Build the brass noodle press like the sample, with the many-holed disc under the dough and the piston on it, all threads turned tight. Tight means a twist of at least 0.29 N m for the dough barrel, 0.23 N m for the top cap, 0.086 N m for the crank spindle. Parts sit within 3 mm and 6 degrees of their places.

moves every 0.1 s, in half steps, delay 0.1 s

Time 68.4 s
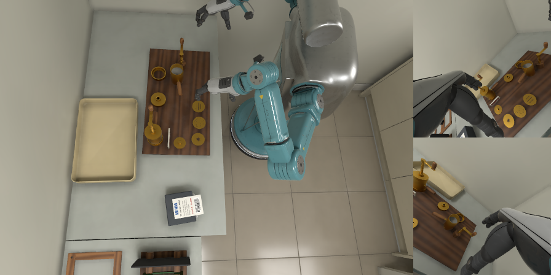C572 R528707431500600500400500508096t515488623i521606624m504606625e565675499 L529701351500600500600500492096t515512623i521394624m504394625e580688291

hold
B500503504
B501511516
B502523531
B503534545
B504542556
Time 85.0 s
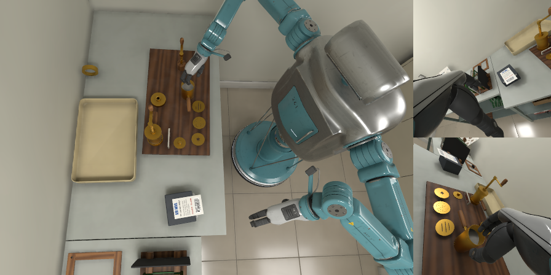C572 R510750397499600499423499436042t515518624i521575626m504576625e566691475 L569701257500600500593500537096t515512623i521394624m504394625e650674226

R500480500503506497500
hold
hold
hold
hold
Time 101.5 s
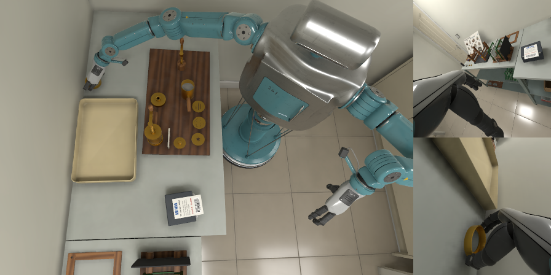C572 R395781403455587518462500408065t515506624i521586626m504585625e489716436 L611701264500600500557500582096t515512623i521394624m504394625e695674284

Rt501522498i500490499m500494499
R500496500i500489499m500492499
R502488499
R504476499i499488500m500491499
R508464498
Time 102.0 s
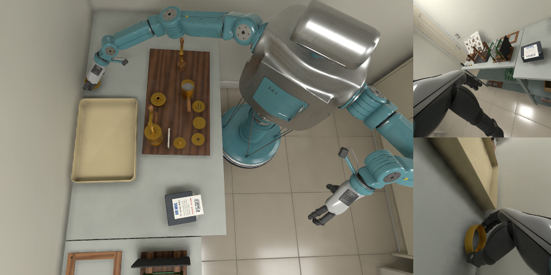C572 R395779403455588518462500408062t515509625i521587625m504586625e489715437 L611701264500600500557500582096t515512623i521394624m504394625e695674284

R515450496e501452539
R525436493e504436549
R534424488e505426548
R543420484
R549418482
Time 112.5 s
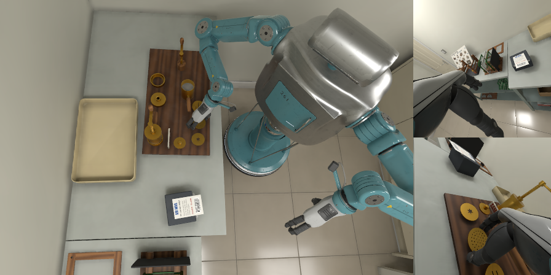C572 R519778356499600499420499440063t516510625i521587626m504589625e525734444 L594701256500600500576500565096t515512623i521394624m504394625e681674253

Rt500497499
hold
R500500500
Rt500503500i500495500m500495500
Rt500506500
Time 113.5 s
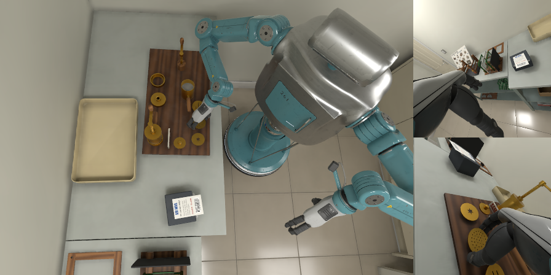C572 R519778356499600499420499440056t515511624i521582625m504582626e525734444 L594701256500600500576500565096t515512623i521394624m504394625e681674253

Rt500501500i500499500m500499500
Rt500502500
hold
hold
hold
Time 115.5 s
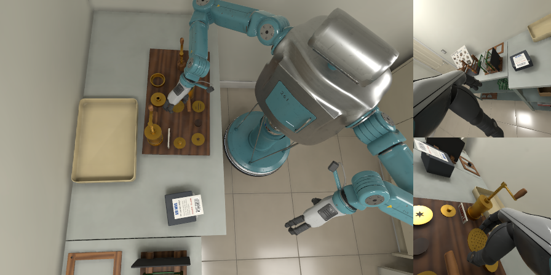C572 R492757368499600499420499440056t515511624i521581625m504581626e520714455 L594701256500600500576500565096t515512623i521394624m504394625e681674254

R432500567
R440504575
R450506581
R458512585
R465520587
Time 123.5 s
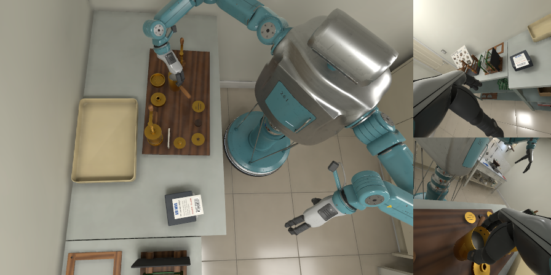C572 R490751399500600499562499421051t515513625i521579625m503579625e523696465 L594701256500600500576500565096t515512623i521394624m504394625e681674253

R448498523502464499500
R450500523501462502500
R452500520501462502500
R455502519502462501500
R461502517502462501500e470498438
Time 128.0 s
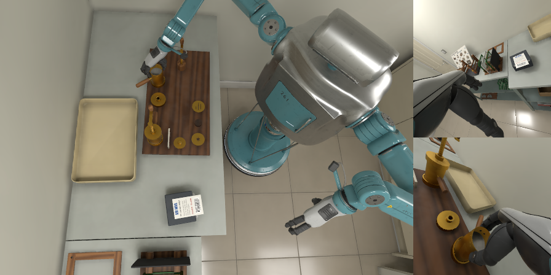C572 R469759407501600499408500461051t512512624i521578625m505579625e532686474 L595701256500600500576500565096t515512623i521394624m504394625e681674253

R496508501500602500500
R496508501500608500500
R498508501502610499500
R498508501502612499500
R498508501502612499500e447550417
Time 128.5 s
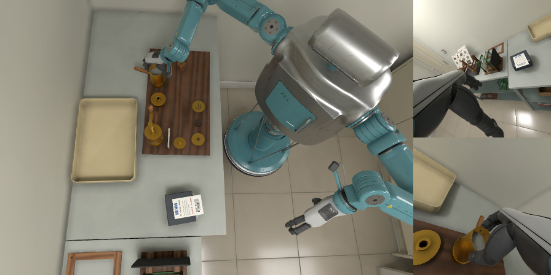C572 R468759408499600498409500541051t513512624i521578625m504579625e522696464 L595701256500600500576500565096t515512623i521394624m504394625e681674253

R498508501502610499500
R498508501502604499500t506537491
R500510500502596499500e468504430
R500508500502584499500e471476442
R500508500500570500500e476470453
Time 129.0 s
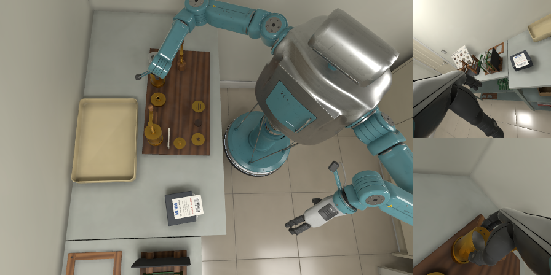C572 R468759408499600499479500598051t513512624i521578625m504579625e512704445 L595701256500600500576500565096t515512623i521394624m504394625e681674253

R498506501500550500500e487482470
R498506499500526500500
Rt507537491
hold
hold
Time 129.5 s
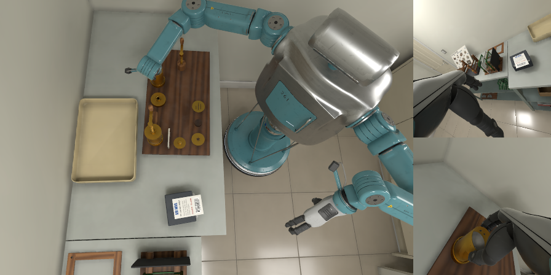C572 R468759408498600500516500599051t514512624i521578625m504579625e509700438 L595701256500600500576500565096t515512623i521394624m504394625e681674253

R500506500t503521497i499487498m500492499
R500502500500498500500t500502500i500499500m500499500e498490501
R500498500501488498500t499499500i500501500m500501500
R499498498503474495500t499499500i500501500m500502500
R501498498501440498500t499499500i500501500m500502500
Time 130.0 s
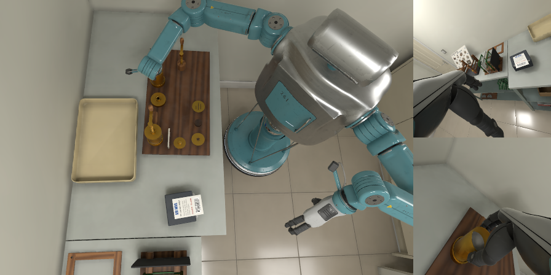C572 R469759408500600501510499599055t514510624i521580625m504580626e508699439 L594701255500600500576500566096t515512623i521394624m504394625e681674253

R501498498500408500500t499498500i500502500m500502500
R502498499500392500500t500494500i500506500m500506500
R502500499500390500500t501496500i500507500
R502502499500390500500t501499500i500503500m500503500
R502502499500390500500
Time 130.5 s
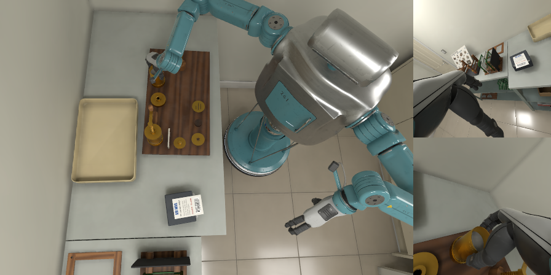C572 R469758408499600501432499574067t514505624i521587625m504587626e514696452 L594701255500600500576500565096t515512623i521394624m504394625e681674253

R502500499499390498500t501502500
R502500499498392499500i500499500
R501500502498394499500
R501500502498398501500
R501500502498408501500e537490533
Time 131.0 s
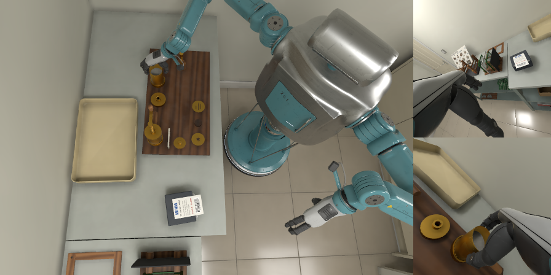C572 R470759408500600501401500485064t515507624i521586625m504587626e529692471 L594701256500600500576500565096t515512623i521394624m504394625e681674253

R499500502498420499500
R497498503498428499500
R499500502498432499500
R499500502498432501500
R498500501500430500500
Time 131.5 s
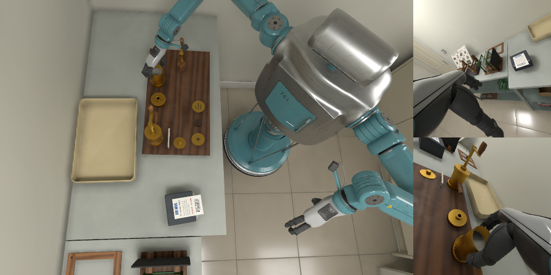C572 R470759408500600500433500425064t515507624i521586625m504587626e534690475 L594701256500600500576500565096t515512623i521394624m504394625e681674253

R498500501500424500500
R500500500500416500500
R500500500498408501500
R500498500498400501500
R500500500500392500500
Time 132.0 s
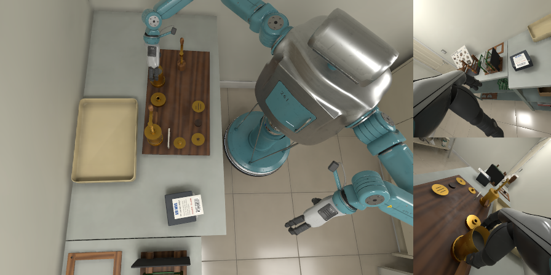C572 R469759408500600499501499400064t515507624i521586625m504587626e527692468 L594701256500600500576500565096t515512623i521394624m504394625e681674253

R500500500500388500500e431512405
R500502500502388499500
R498498501502388499500
R500502500502388499500
R499502498502390499500
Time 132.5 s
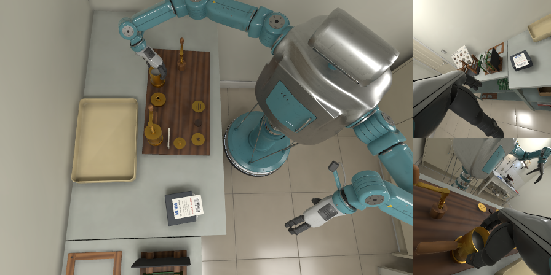C572 R469758409501600498578498438064t515507624i521586625m504587626e511696445 L594701256500600500576500565096t515512623i521394624m504394625e681674254

R498500501504394501500
R498500501504412501500e487490448
R498500501502436501500
R499500502502466501500
hold
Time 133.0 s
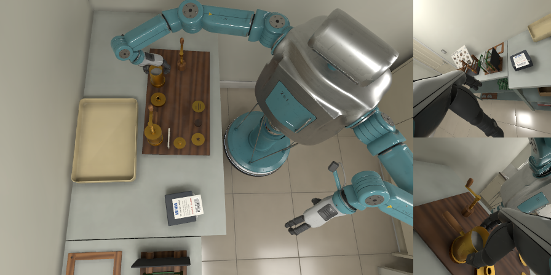C572 R469758408502600499599498515064t515507624i521586625m504587626e506696428 L594701255500600500576500565096t515512623i521394624m504394625e681674253

hold
hold
Rt500504500i500497500m500497500
Rt500509500i500491500m500491500
Rt500512500i500488500m500488500
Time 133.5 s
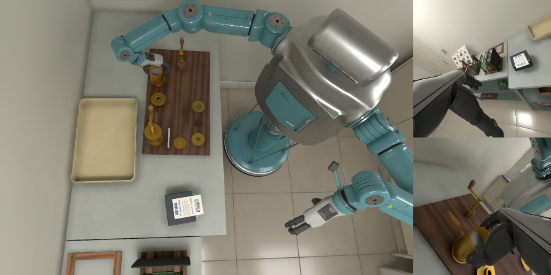C572 R469758409501600500598499520063t515508624i521586625m504586626e506696428 L594701256500600500576500565096t515512623i521394624m504394625e681674253

Rt500499500i500488500m500488500
Rt500507499i500496499m501499499
R498502501t501522497i499489498m501496498
Rt503537492i499482496m501493497
Rt503537491i499478495m500489497
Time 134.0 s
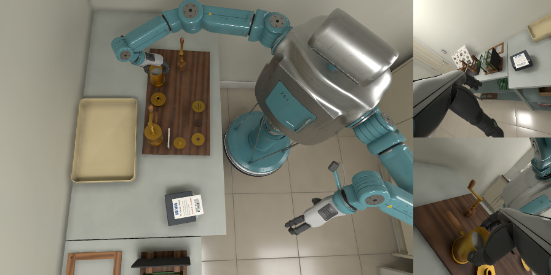C572 R469758409501600500598499520053t515511624i521579625m504580626e506696428 L595701256500600500576500565096t515512623i521394624m504394625e681674253

R500500500500504500500t503537491i499476495m500486497
R500502500500516500500
R500504500500536500500
R500506500500568500500
R502508499500596500500
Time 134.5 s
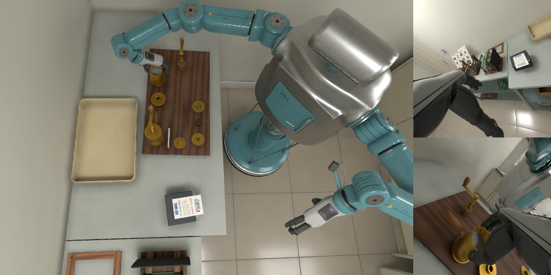C572 R469759409501600500600499502051t515513624i521579625m503580625e506697429 L595701256500600500576500565096t515512623i521394624m504394625e681674253

R502508501500608500500
R500510500500610500500e536494596
R500512500500612500500e544490604
R500512500500612500500e555486605
R500512500500612500500
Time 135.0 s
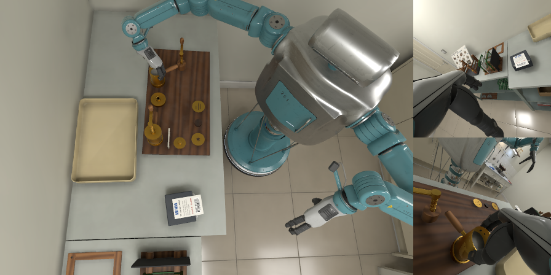C572 R470759408500600500559500420051t515513624i521579625m503579625e513696449 L595701256500600500576500565096t515512623i521394624m504394625e681674253

R500514500498612501500
R501514502498608501500
R499514502500602500500
R499514502499590498500
R499514502500578500500
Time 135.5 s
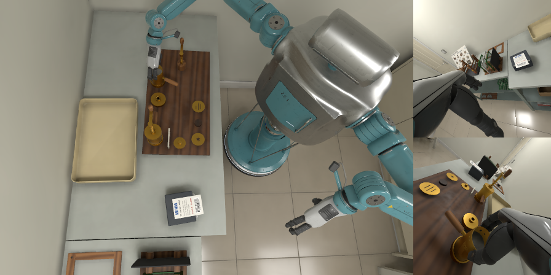C572 R469759408500600500470500405051t515513624i521579625m503579625e529692470 L595701255500600500576500565096t515512623i521394624m504394625e681674253

R501514502500570500500
R501514502500568500500
R501514502499568498500
R501514502499568498500
R501514502502572499500
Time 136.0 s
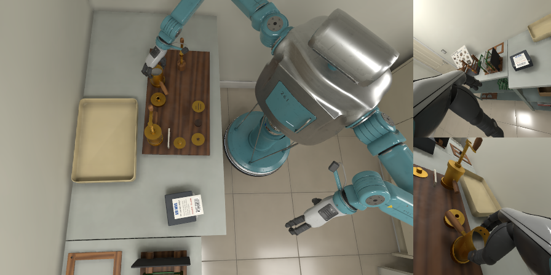C572 R469759408499600499423499436051t515513624i521579625m503579625e534690475 L595701255500600500576500565096t515512623i521394624m504394625e681674253

R501514502502584499500
R499514502500594500500
R499514502500604500500
R499514502502608499500
R499514502502612499500e435522427
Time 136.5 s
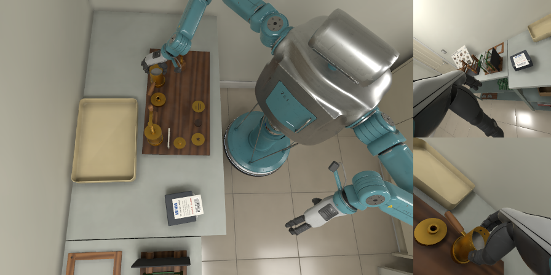C572 R469759407499600499401499516051t514513624i521579625m503579625e527692469 L595701256500600500576500565096t515512623i521394624m504394625e681674253

R501514504502612499500e436516414
R501512504502612499500e444518414
R501512502503610497500e453520416
R501514502501610498500e459518416
R501512502502606499500
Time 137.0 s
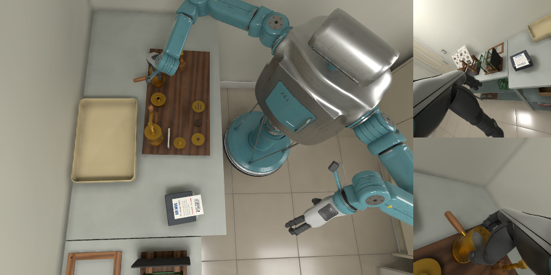C572 R468759408499600500451500587051t514513624i521579625m503579625e513697450 L595701255500600500576500565096t515512623i521394624m504394625e681674253

R502512501502588499500
R502512501501562498500
R502512501501534498500
hold
hold
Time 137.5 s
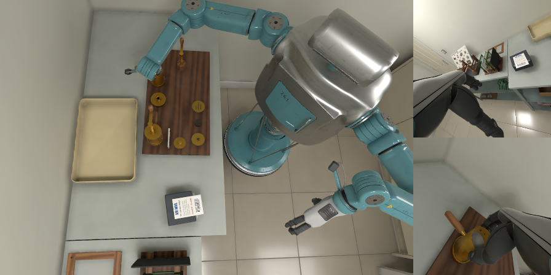C572 R469759408500600501516499599051t515513624i521579625m503579625e508700438 L595701256500600500576500565096t515512623i521394624m504394625e681674253

Rt504535491i499477495m501488497
R500508500t502517498i499489499m501494499
R500502500500498500500t499500500i500500501m500500501e501494502
R502500499500488500500t499499500i500501500m500501500e502492508
R502500499500472500500t500499500i500501500m500501500
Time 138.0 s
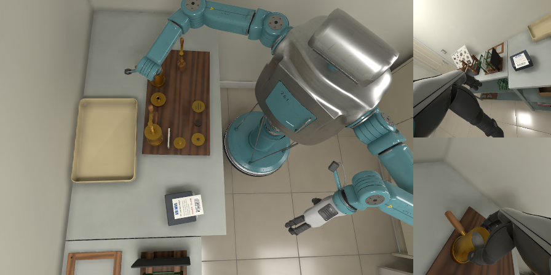C572 R469759408500600501515499599054t515511624i521581626m503581626e508699437 L594701256500600500576500565096t515512623i521394624m504394625e681674253

R502500499500438500500t500499500i500502500m500502500
R502500499500408500500t500497500i500503500m500503500
R502500499500394500500t499494500i500506500m500506500
R502500499500390500500t500497500i500504500m500504500
R499500498500390500500t500499500i500501500
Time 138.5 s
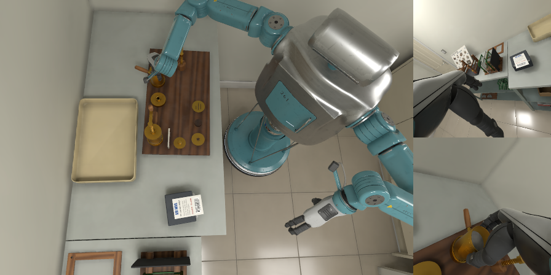C572 R469759408499600501457499590062t515508624i521585626m503584626e512697448 L594701256500600500576500565096t515512623i521394624m504394625e681674254

R501500498500390500500t500501500m501500500
R502500499500390500500t500501500
R502500501499390498500t500501500
R501500502498394499500
R501500502498398499500e554490549 Le500498500
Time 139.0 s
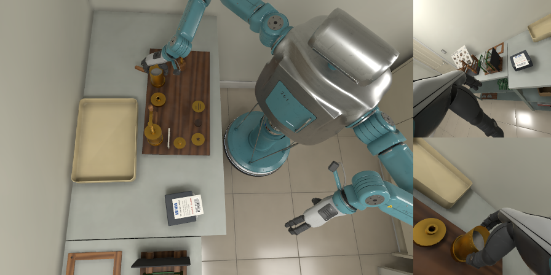C572 R470759408500600501400500503064t515507624i521586626m504586626e526693468 L594701256500600500576500565096t515512623i521394624m504394625e681674254

R499500502498410499500
R498498501496420499500
R499500502498428501500
R499500502498430501500
R499500502498432501500
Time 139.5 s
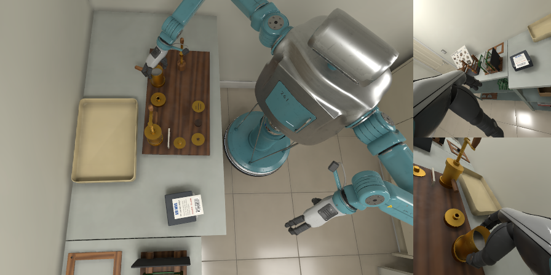C572 R470759408500600500425500434064t515507624i521586626m504586626e535690475 L594701256500600500576500565096t515512623i521394624m504394625e681674254

R498500501500430500500
R498500501500424500500
R500500500500416500500
R499498498498408501500
R499498498498400499500
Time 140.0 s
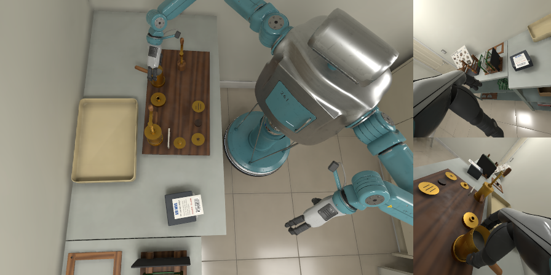C572 R470759408500600500475500403064t515507624i521586626m504586626e529692471 L594701256500600500576500565096t515512623i521394624m504394625e681674254

R500500500500392500500
R500502500500388500500e434514407
R500502500502388499500
R498498501502388499500
R501502502502388499500
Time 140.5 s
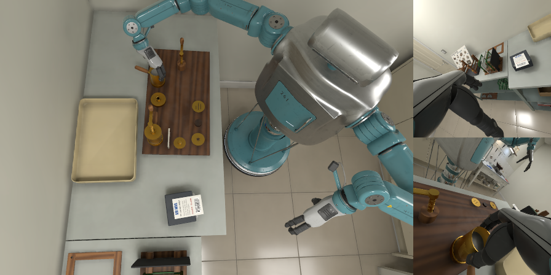C572 R469759408501600498564498423064t515507624i521586626m504586626e513696451 L594701256500600500576500565096t515512623i521394624m504394625e681674254

R500502500502388501500e467500405
R498500501504394501500
R498498501504414501500
R499500502504438501500
R499502502502466501500
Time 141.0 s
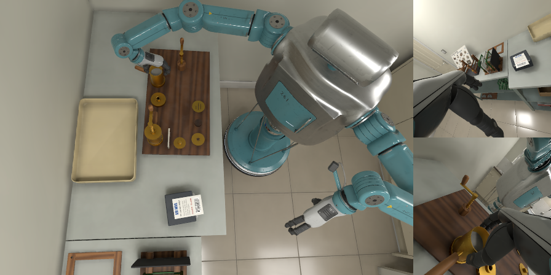C572 R469759408502600499599498510064t515507624i521586626m504586626e506696430 L594701255500600500576500565096t515512623i521394624m504394625e681674254

hold
hold
Ri500501500m500499500
Rt500506500i500495500m500494500
Rt500511500i500489500m500488500
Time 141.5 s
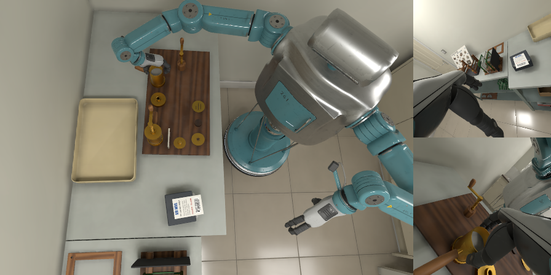C572 R469759408501600500598499520064t515507624i521586626m504586626e506696429 L594701256500600500576500565096t515512623i521394624m504394625e681674254

Rt500512500m500488500
Rt500499500i500492500m500496500
R498500501t501513499i500493499m500496498
Rt502528495i499485497m500492497
Rt503538491i499479495m500488496
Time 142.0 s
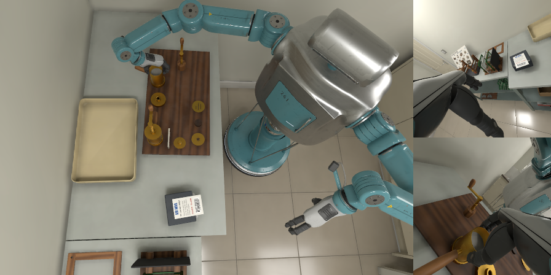C572 R469759409501600500598499520054t515510625i521579626m504579626e506696428 L595701256500600500576500565096t515512623i521394624m504394625e681674254

hold
R500500500500508500500t503536490i499476494m501485496
R500502500500524500500
R502504499500550500500t503536491
R500506500500578500500
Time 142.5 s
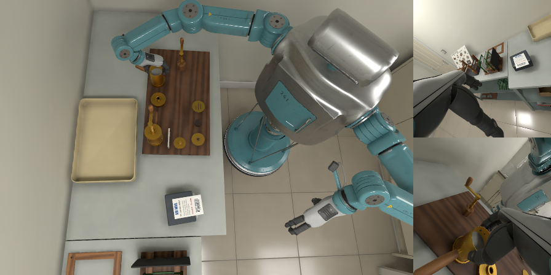C572 R469759409501600500599499513051t515513624i521579625m504579625e506697429 L594701256500600500576500565096t515512623i521394624m504394625e681674254

R500506500500596500500e514500556
R500508500500602500500
R500510500500602500500
R500510500500602500500
R500512500500604500500
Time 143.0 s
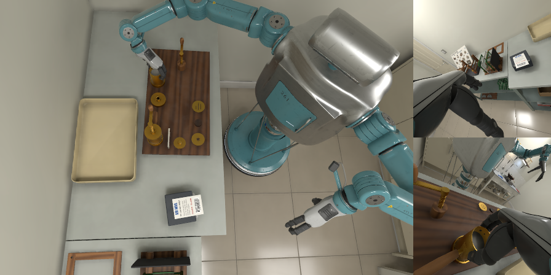C572 R469760408501600500572500431051t515512624i522579625m504579625e511697445 L595701256500600500576500565096t515512623i521394624m504394625e681674254

R501512502498604501500
R501512502498602501500
R501512502500602500500
R501512502499596498500
R501512502499586498500
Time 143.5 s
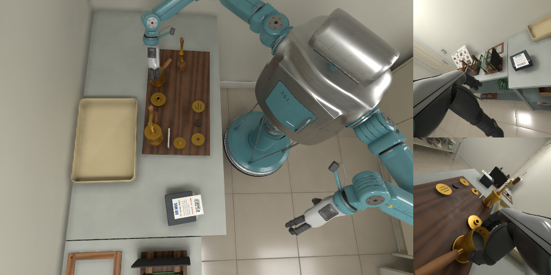C572 R469760408500600500489500401051t515512624i522578625m504579625e525693467 L595701255500600500576500565096t515512623i521394624m504394625e681674254

R501512502500578500500e535494534
R501514502500572500500e526496524
R501514502500568500500e518498518
R503514503500566500500
R502516501500568500500
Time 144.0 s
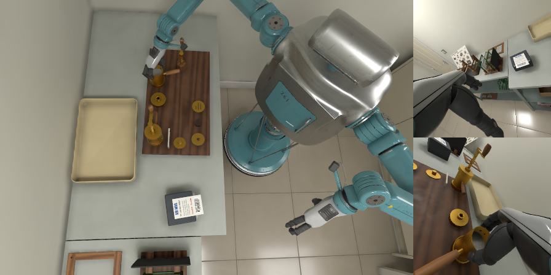C572 R469760408500600500434499425051t515512624i522578625m504579625e533691474 L595700255500600500576500565096t515512623i521394624m504394625e681674254

R502516501500572500500
R501516502500574500500
R501518502500570500500
R501518502502564499500
R501518502502562499500
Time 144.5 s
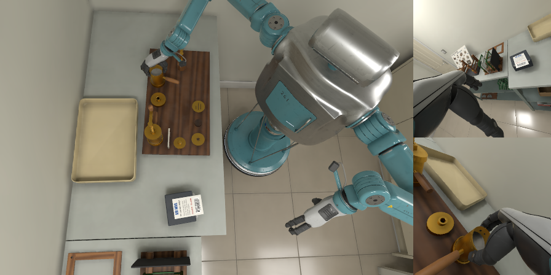C572 R469760407498600499401498483051t514512624i522578625m504579625e531691473 L595701256500600500576500565096t515512623i521394624m504394625e681674254

R501518502501562498500
R501518504501562498500t507537490i498478495m500486497
R502516506501562498500t511537491m500485497
R504516505502564499500
R502516501502558499500
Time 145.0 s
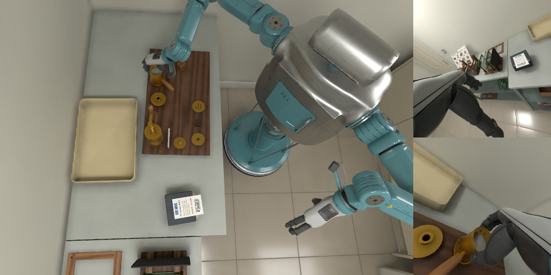C572 R469760408498600499407499536051t510512624i522578625m504579625e523694465 L595701255500600500576500565096t515512623i521394624m504394625e681674254

R502516501501536498500t512538490
hold
R502516501501504498500
hold
hold
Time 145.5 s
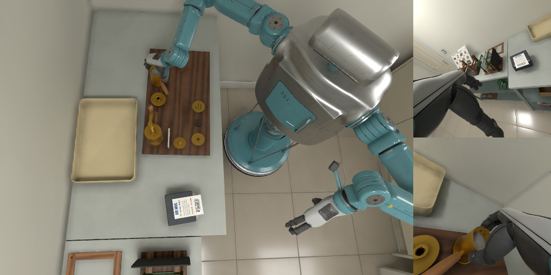C572 R469760408498600500416498555051t514512624i521578625m504579625e519695459 L595701256500600500576500565096t515512623i521394624m504394625e681674254

R501510502501498498500t506527495i499484497m500490498
R501506502501494498500t502508500i500495500m500497500
R501502502501494498500t500499500i500501500m500501500
R502500499499494498500t499499500
R502498499499474498500t499499500i500502500m500502500
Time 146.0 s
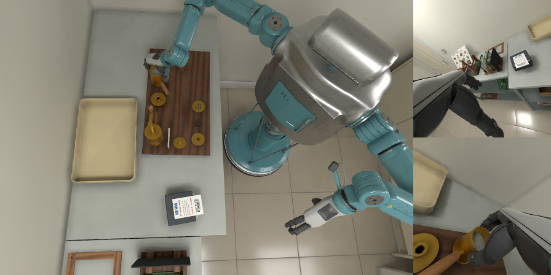C572 R469760408499600501414498552055t514510624i522579625m504580625e519695460 L594701256500600500576500565096t515512623i521394624m504394625e681674254

R502498499500452500500t500499500i500502500m500502500
R502498499500440500500t500494499i500506500m500506500
R502496499500440500500t501495500i499508500m500507500
R502486499500454500500t501498500i499505500m500504500
R501476498500468500500i500501500
